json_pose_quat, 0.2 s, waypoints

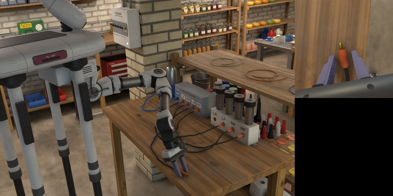R 368 -491 15, 4 -40 -91, -100 -7 -1, 33. Base. Camera -484 -1316 858, 59 71 -38, 75 -66 -6
{"arm": {"position": [0.368, -0.491, 0.015], "rotation": [0.137, 0.713, -0.669, 0.154], "gripper": 0.033}, "base": [0.000, 0.000, 0.000]}

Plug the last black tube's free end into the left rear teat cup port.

{"arm": {"position": [0.368, -0.493, 0.012], "rotation": [0.136, 0.714, -0.669, 0.155], "gripper": 0.000}}
